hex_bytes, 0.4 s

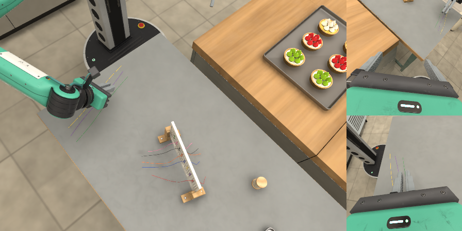R -162 769 419, 41 69 60, 83 0 -56, 8. L 134 693 756, -17 65 -74, -98 -4 19, 110. Camera 828, 6 92 39, 100 -7 0

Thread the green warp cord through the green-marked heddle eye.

7D37F38408178067F7EB0801801801800800800000
